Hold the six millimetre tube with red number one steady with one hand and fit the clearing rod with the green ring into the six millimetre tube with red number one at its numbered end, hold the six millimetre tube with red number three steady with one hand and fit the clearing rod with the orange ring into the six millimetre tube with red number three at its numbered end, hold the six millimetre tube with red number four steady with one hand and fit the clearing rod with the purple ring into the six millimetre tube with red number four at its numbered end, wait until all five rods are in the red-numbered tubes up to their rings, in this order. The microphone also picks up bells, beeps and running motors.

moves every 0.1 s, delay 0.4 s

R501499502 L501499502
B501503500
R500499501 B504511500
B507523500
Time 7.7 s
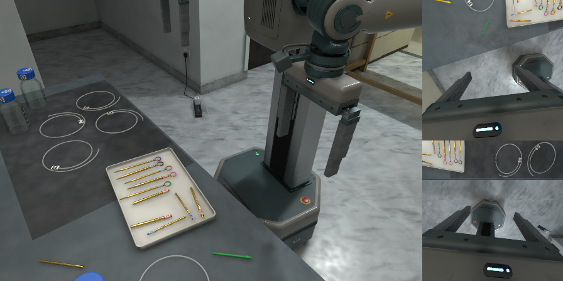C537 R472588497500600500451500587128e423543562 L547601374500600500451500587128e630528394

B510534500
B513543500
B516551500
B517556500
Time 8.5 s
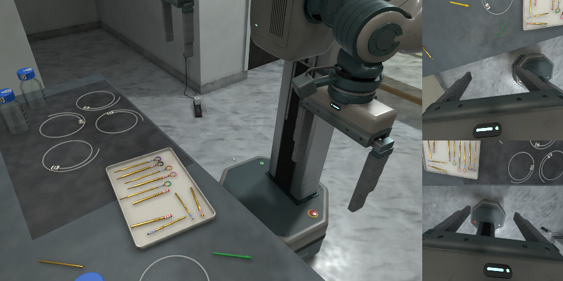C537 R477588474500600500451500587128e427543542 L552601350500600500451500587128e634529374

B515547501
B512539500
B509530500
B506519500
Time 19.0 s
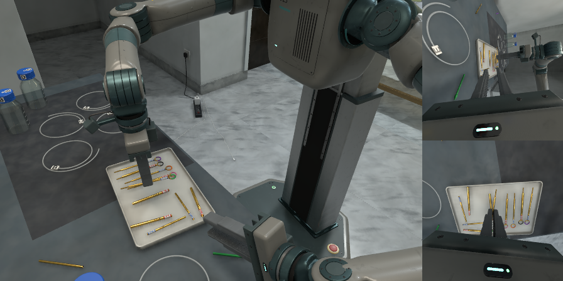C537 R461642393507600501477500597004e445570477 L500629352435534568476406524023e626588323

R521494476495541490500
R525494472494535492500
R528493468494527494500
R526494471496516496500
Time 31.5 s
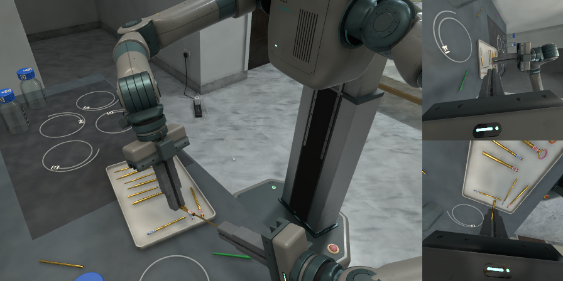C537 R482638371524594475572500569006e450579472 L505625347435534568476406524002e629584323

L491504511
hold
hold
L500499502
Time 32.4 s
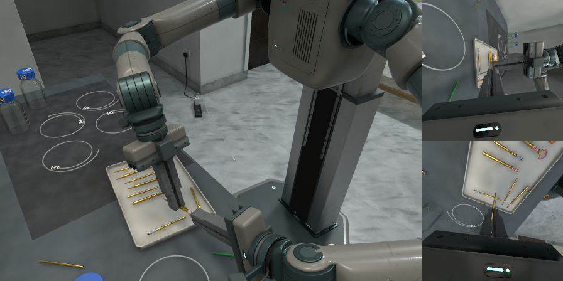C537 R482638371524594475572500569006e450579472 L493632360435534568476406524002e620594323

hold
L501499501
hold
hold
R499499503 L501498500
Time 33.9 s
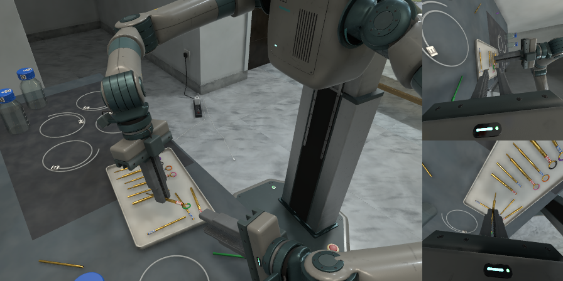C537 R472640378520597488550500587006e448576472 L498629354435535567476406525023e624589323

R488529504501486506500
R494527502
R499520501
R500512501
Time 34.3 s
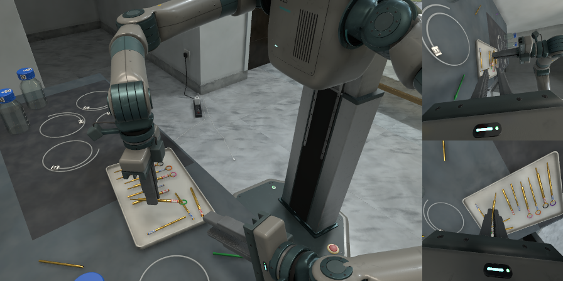C537 R465644380504600499507500600006e452571465 L500629352435534567477406525023e626587323

R501505501
R501502501499500500514
R501499501499500500508
hold
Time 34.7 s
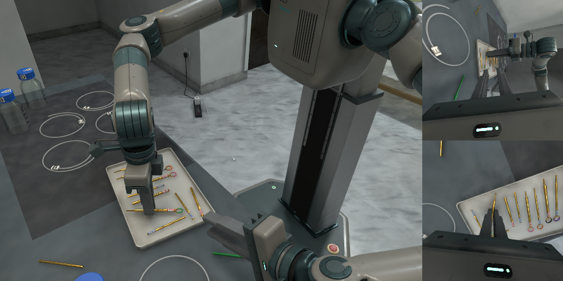C537 R463654380500600500498500600006e453575464 L500629352435534567477406525023e626587323

hold
hold
hold
R500488502
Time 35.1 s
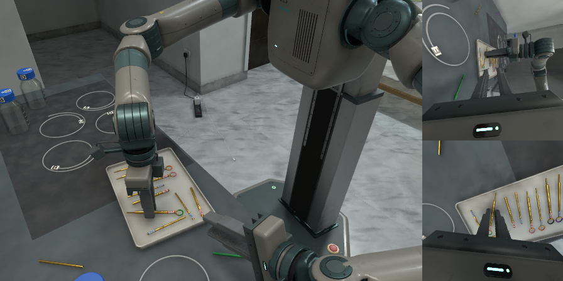C537 R463655380500600500498500600014e453576465 L500629352435534567477406525023e626587323

R500478505500499500500
R498473520500494500500
R495477538500487500503
R492486554500479500500
R491493562501472500500
R491498565501471500500
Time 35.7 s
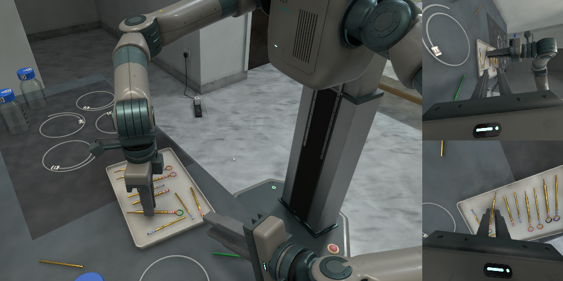C537 R463652381500600499498501600014e453574465 L500629352435534567477406525023e626587323

R492501562501473500500
R494509547501482499500
R497515529501490499500
R499514514
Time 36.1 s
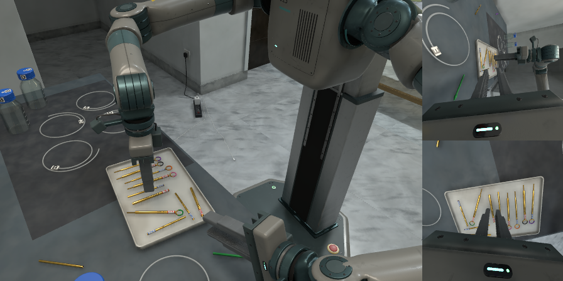C537 R460646397500600499476501597017e443570480 L500629352435534567477406525023e626588323

hold
hold
hold
R500505501
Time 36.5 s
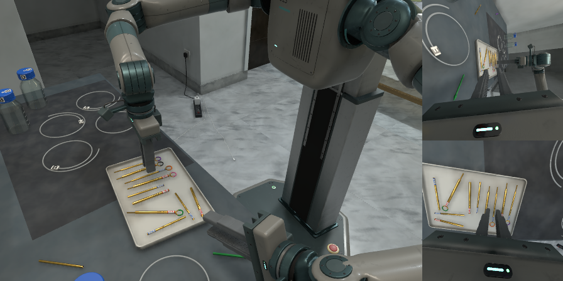C537 R458648414500600499452501588017e437571496 L500628352435534567477406525023e626588323

R500511500
R501514500
R501511500
R500506501
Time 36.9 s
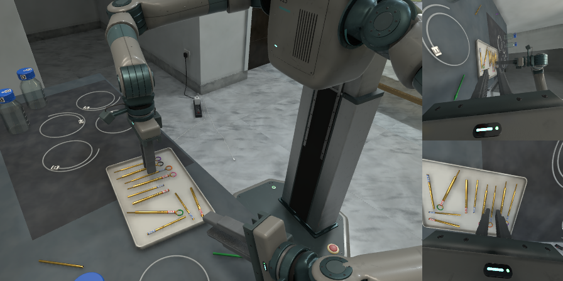C537 R458650415500600500451500587017e437572497 L500629352435534567477406525023e626588323

R500502502500500501483
hold
hold
hold
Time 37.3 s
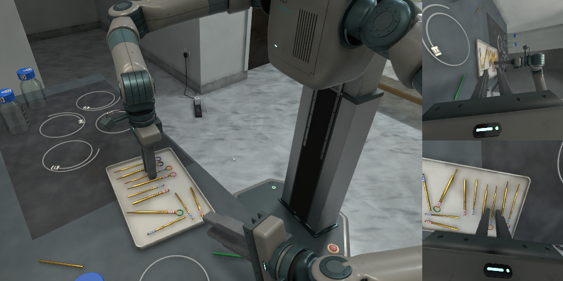C537 R458654415500600500451500587017e438574496 L500629352435534567477406525023e626588323

R500498501
R500491501
R501482500
R505470493500504499500
R510463484501510497500
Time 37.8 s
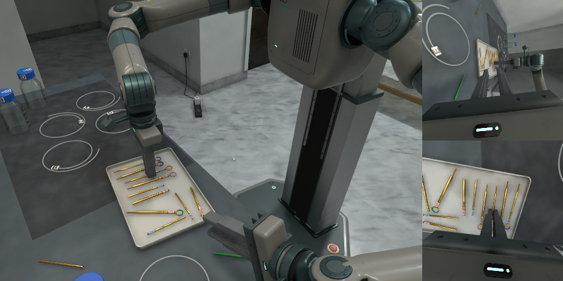C537 R458655415500600500451500587004e438574496 L500629352435534567477406525023e626587323

R517469472502522494500
R521480463502533491500
R523489461502540489500
R522493462500543489500
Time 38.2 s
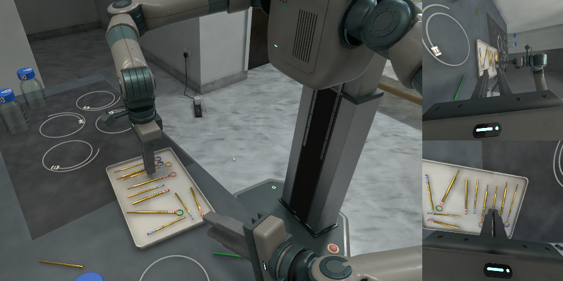C537 R458650414500600500452500588004e437571496 L500629352435534567477406525023e626588323

R521493463498543489500
R520493463497543489500
R520493461496543489500
R521493458494542490500
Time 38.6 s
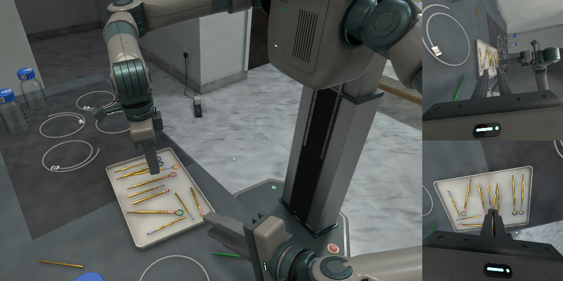C537 R465641402510599502486500599004e441570484 L500629352435534567477406525023e626588323

R524493454494537492500
R527493453494529494500
R525495461496517497500
R521497473
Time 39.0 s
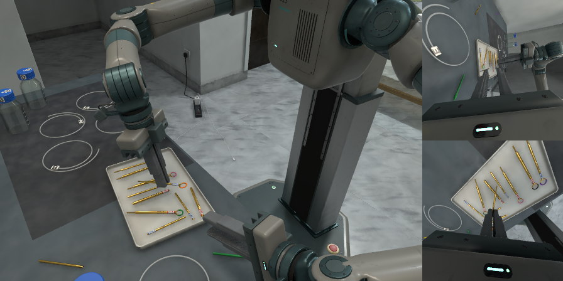C537 R472639388522597491539499592004e445573478 L500629352435534567477406525023e626587323

R513498486499502500500
hold
hold
hold
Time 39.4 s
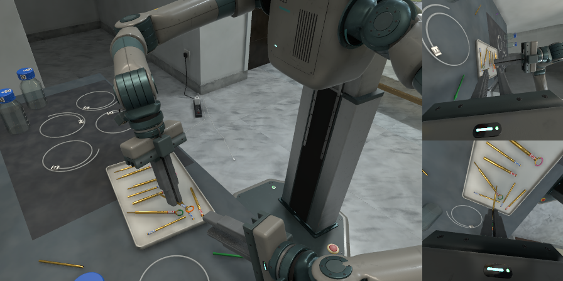C537 R481637372524594477571500571004e449576471 L500629352435534567477406525023e626587323

hold
L496501506500500500497
L491504511501501500500
L486506516501501500497
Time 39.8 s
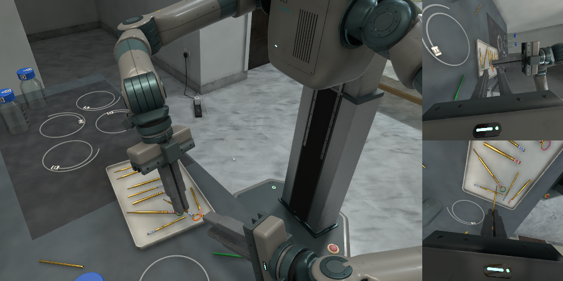C537 R484637368523594476572500569004e451576468 L500629352435534567477406525023e626587323

L484507517
L487506515500500500497
L491503512
L496501507
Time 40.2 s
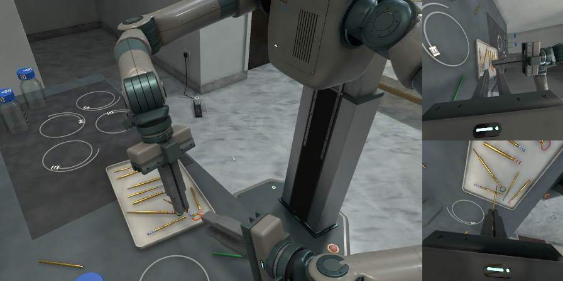C537 R485637368523594476572500569004e451576468 L498629354435534568477406525020e625589323

hold
hold
hold
L500499501499500500497
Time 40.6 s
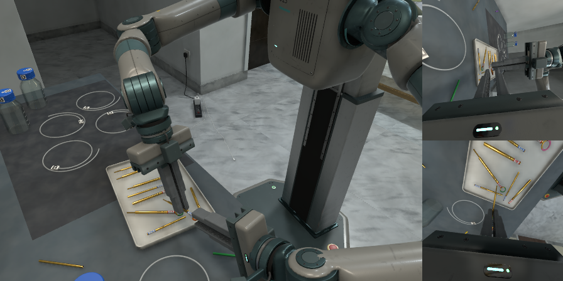C537 R484637368524594476572500569004e451576468 L493632359435534568477406524015e620593323

hold
L500499501500500500497
hold
L501499501500500500497
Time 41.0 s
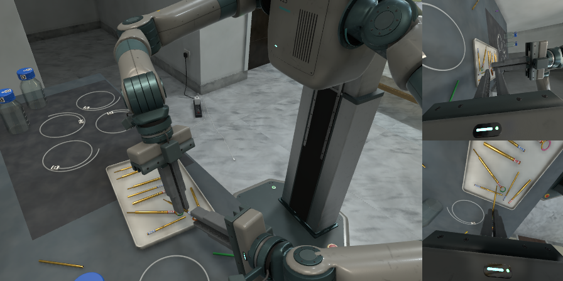C537 R484637368523594476572500569004e451576468 L493632359435534568477406524013e620594323

hold
hold
hold
L504497498
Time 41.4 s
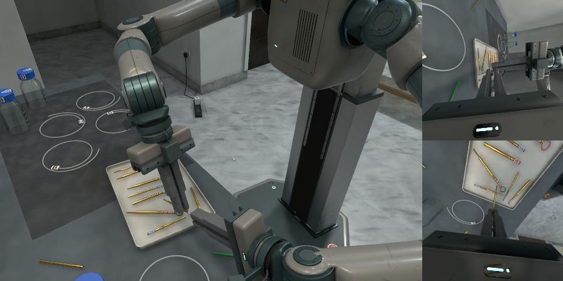C537 R484637368524594476572500569004e451576468 L493632359435534568477406524002e620594323

L510493491
L519489481
L528484472
L534481466
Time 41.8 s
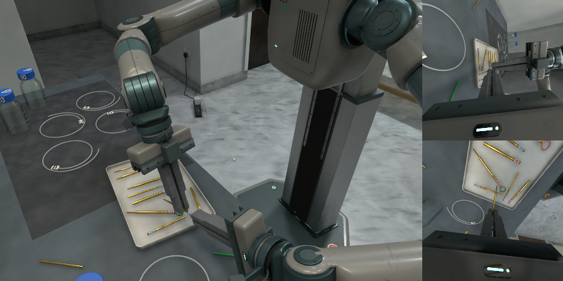C537 R485637368524594476572500569004e451576468 L493632359435534568477406525003e620594323

L537479463e523470498
L534481465
L527484471
L518489481
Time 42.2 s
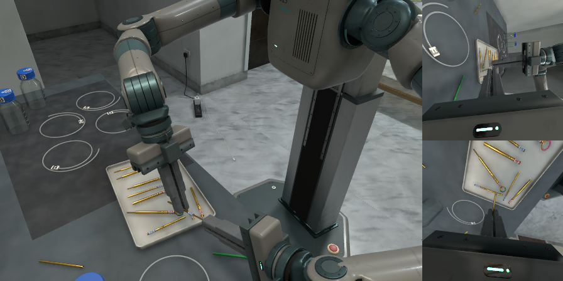C537 R484637368524594476572500569004e451576468 L500628351435534568477406525003e625589323

L510493491
hold
hold
L500499502
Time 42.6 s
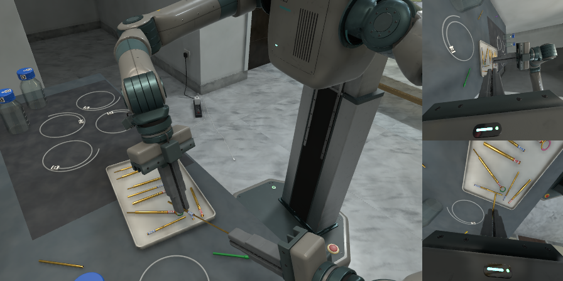C537 R485637368523594476572500569004e451576468 L512622339435534568477406525003e633579323

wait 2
R492499511
R483500523500498500500
R475502539502487502500
R473504550504474505500
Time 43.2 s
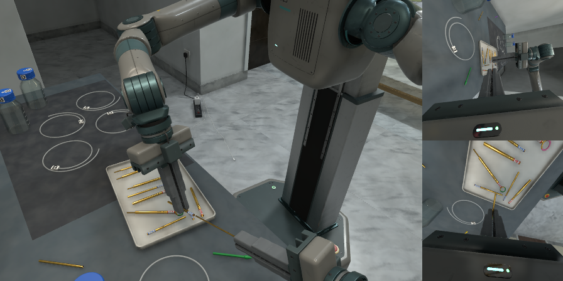C537 R484637368524594476572500569004e451576468 L513621338435534568477406525003e634577323

R474505552505463508500
R477505549506457510500
R479505545505454512500
R480505542504453513500
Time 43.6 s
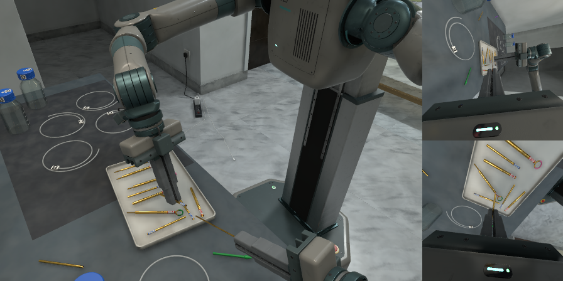C537 R478638377524595479565501576004e448576474 L513621338435534568477406525003e634577323

R479505542502454513500
R478506543500455512500
R476512545499459511500
R477519544498465509500
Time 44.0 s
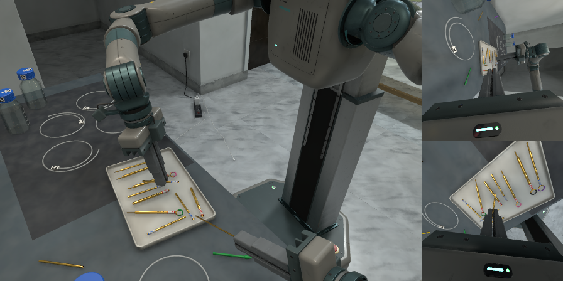C537 R469640394518598495518502598004e443572481 L513621338435534568477406525003e634577323

R484527531499477506500
R493531516
R499526505
R500517501
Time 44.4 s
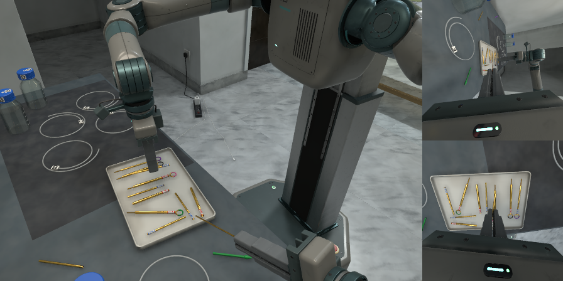C537 R461644409503600500464501593004e439569489 L513621338435534568477406525003e634577323

R500507501
R500502502499500500514
R500500502499500500510
hold
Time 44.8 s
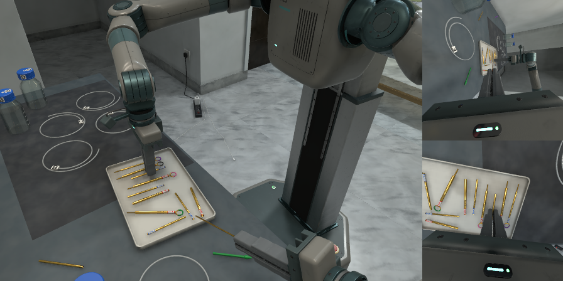C537 R458654415500600500451499587004e438573496 L513621338435534568477406525003e634577323

R501499501
hold
hold
hold
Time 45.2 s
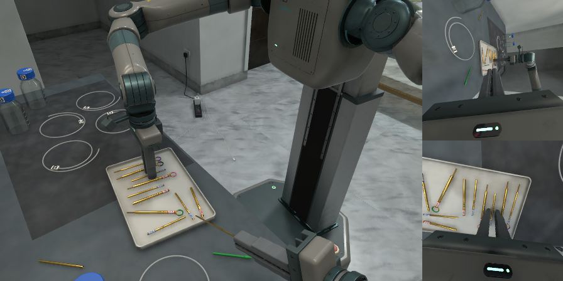C537 R458655415500600500451500587014e438575497 L513621338435534568477406525003e634577323

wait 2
R500488501
R503477499500502500500
R513472490500513500500
R525477480500525500500
R532486474500537500500
R532494473500543500500
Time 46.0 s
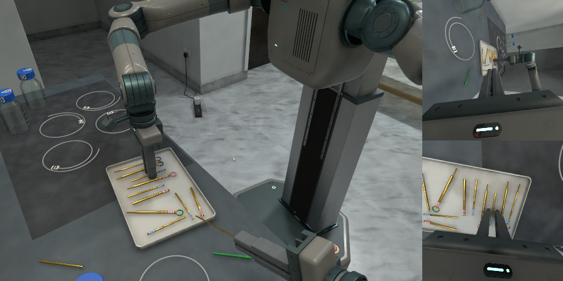C537 R458654415500600500451500587014e438574497 L513621338435534568477406525003e634577323

R530498476500546500500
R528499478500547500500
R527499479499548500500
R526499478499548500500
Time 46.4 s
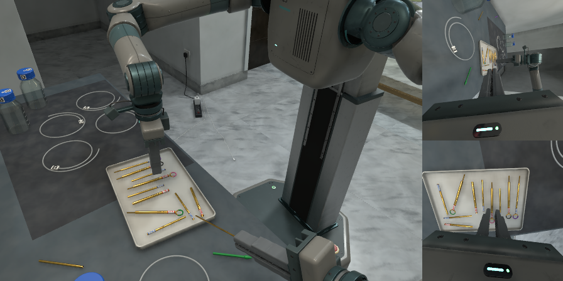C537 R465646409500600500475500597014e439571490 L513621338435534568477406525003e634577323

R527499477499548500500
R528499477499547500500
R532499474500547500500
R534501472499544500500
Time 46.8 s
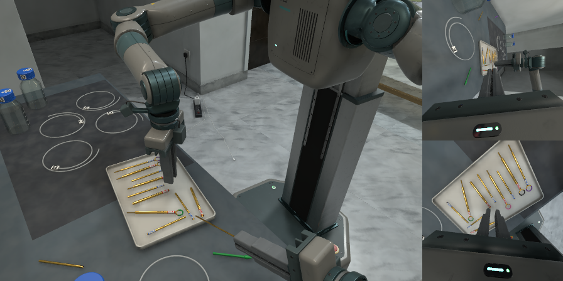C537 R475646400500600501533500594014e445574479 L513621338435534568477406525003e634577323

R529508477499532500500
R519514486499517500500
R508512494
R503506499
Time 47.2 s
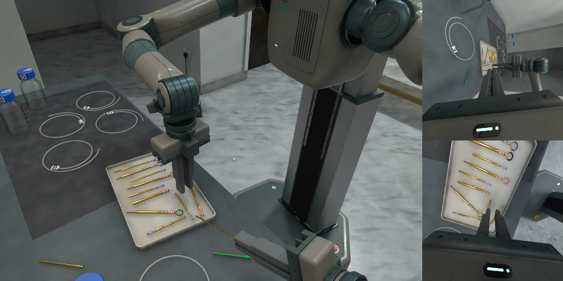C537 R485646391500600500580500560014e451577469 L513621338435534568477406525003e634577323

R501501501500500500500
hold
hold
R499505501
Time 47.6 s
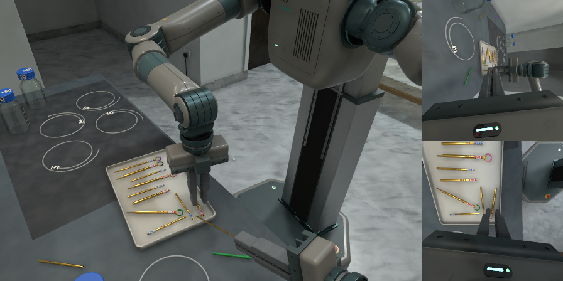C537 R493650384500600500594500534014e457581462 L513621338435534568477406525003e634577323

R499510502
R499513502
R499510501
R500506501
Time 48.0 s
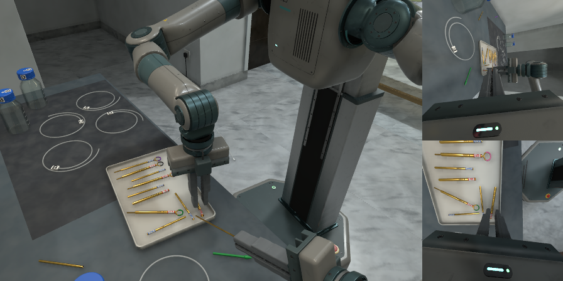C537 R493650384500600500594500534014e457581461 L513621338435534568477406525003e634577323

R501502501499500500486
hold
hold
hold
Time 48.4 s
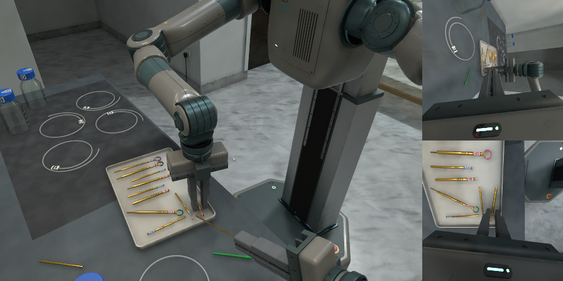C537 R493654384500600500594500534014e458583462 L513621338435534568477406525003e634577323

R500498502
R500492502
R499482501
R495469496498497499500
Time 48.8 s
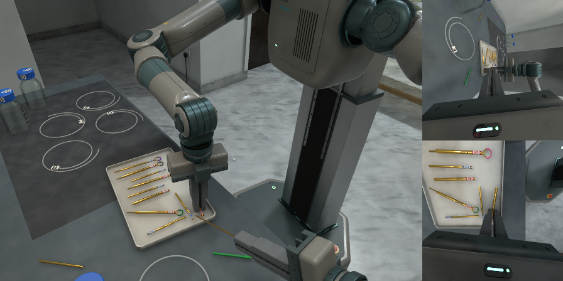C537 R493655384500600500594500534006e458584462 L513621338435534568477406525003e634577323

R490460490495493498500
R484463482487483494500
R481472476481475490500
R480479469479472488500
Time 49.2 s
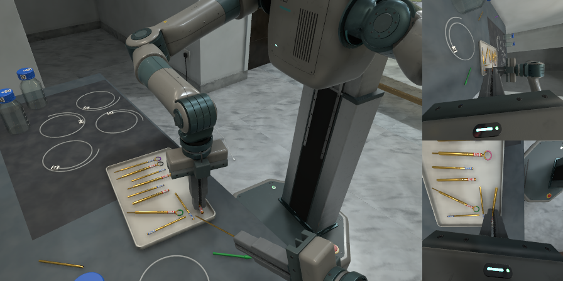C537 R493651384500600499594500534006e457583462 L513621338435534568477406525003e634577323

R485482465482476488500
R497487467488485492500
R508493475
R511497486498498500500
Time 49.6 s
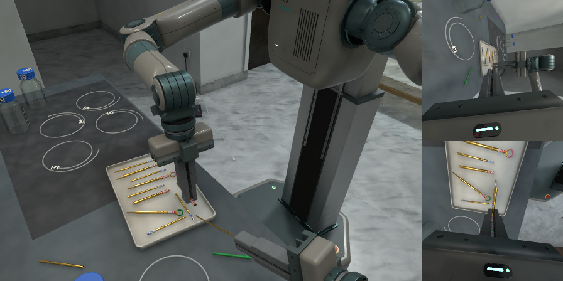C537 R487640377511598485584499555006e453578467 L513621338435534568477406525003e634577323

hold
hold
hold
hold
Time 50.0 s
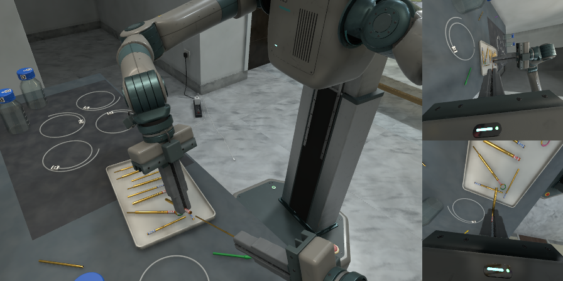C537 R486636366524594475573500569006e453580467 L513622338435534568477406525003e634577323

L500499502
L499499502
L497499504
L496500505
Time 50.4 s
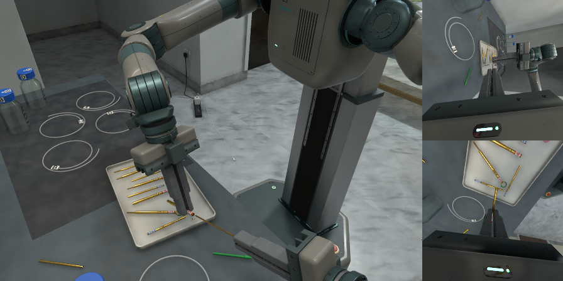C537 R487636365523594475573500569006e454579465 L513621338435534568477406525003e634577323

L496501506
L494502508
L490504512
L485507518
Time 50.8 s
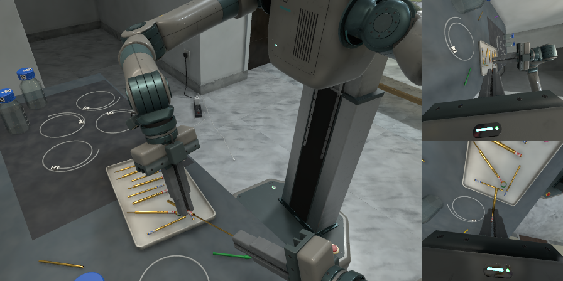C537 R487636365523594475573500569006e454579465 L512621338435534568477406525003e634577323

L480510524
L475513529
L472513532
L472513532e477523501
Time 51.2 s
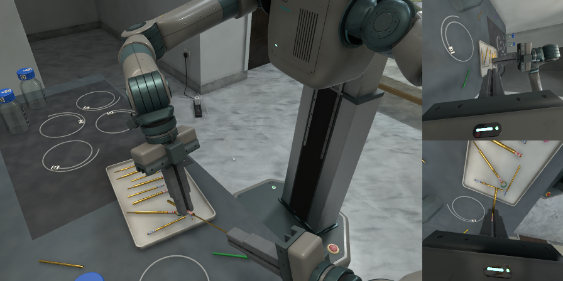C537 R487636365523594475573500569006e454579465 L509623341435534568477406525003e632580323

L475512529e479519501
L480510523
L486506517
L492504512
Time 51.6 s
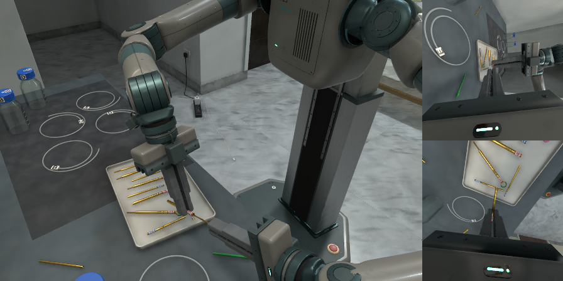C537 R487636365523594475573500569006e454579465 L500628351435534568477406525003e627587323

L496501506
hold
hold
L500499501500500501521
